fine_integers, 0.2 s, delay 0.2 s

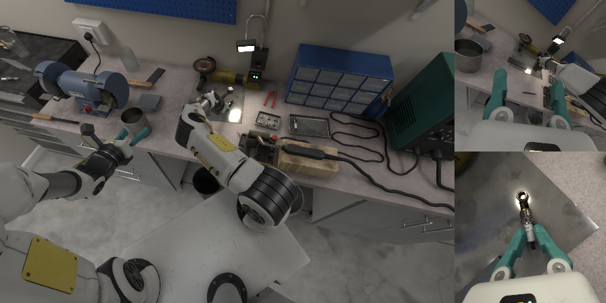R 591 -385 33, 22 -54 -81, -93 -38 0, 11. L 437 26 316, 64 -71 -29, -64 -70 32, 72. Camera 0 -35 813, 41 -25 -87, -52 -85 0
59069,-38519,3288,22437,-15068,7217,1071,43660,2593,31604,20358,-5215,12942,7200

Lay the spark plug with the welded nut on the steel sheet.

59105,-38562,1968,22395,-15082,7324,2678,43634,2577,31612,20348,-5219,12954,7200
